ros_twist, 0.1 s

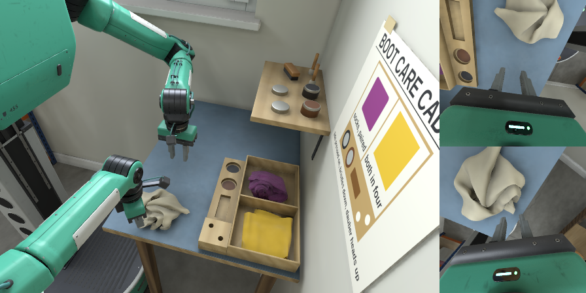R 388 -79 58, 2 5 -100, 62 -78 -2, 28. L 437 131 132, 1 0 -100, -100 -1 -1, 34. Base. Camera 671 -447 731, -13 74 -66, 97 23 7

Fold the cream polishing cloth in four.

right_twist: {linear: {x: 0.002, y: -0.002, z: -0.013}, angular: {x: -0.09, y: -0.01, z: 0.55}}
right_gripper: {position: 0.028}
left_twist: {linear: {x: -0.003, y: 0.013, z: 0.005}, angular: {x: 0.00, y: 0.00, z: 0.00}}
left_gripper: {position: 0.034}
cmd_vel: {linear: {x: 0.000, y: 0.000}, angular: {z: 0.00}}
